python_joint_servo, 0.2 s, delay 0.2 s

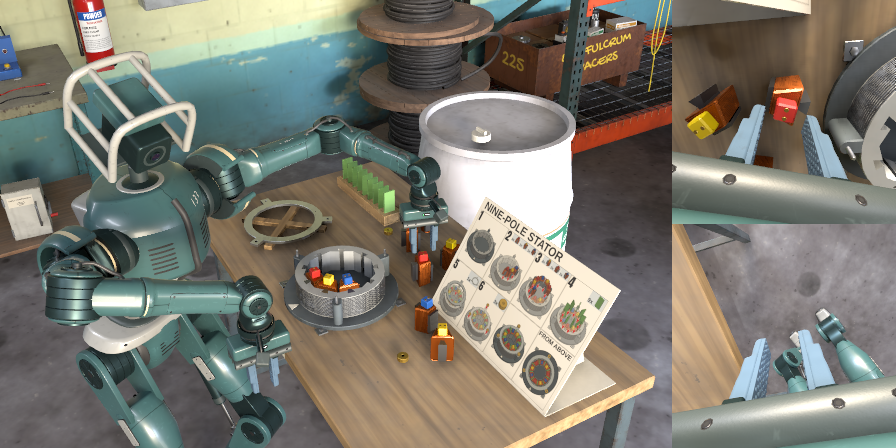R joints 123 31 -125 105 -66 68 -88, 442 -140 133, 1 0 -100, -52 -86 -1, 30. L joints 103 69 -106 83 96 -86 -34, 477 460 109, 1 -1 -100, -74 -67 0, 39. Torso joints 380. Base. Camera 1164 -901 1130, -49 70 -53, 84 55 -5
right.servo_j([2.144, 0.549, -2.187, 1.836, -1.153, 1.189, -1.542])
right.gripper.move(0.030)
left.servo_j([1.805, 1.196, -1.852, 1.442, 1.668, -1.510, -0.601])
left.gripper.move(0.039)
torso.move(0.380)
base.move(0.000, 0.000, 0.000)

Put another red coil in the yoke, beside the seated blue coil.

left.servo_j([1.785, 1.191, -1.907, 1.448, 1.672, -1.434, -0.599])
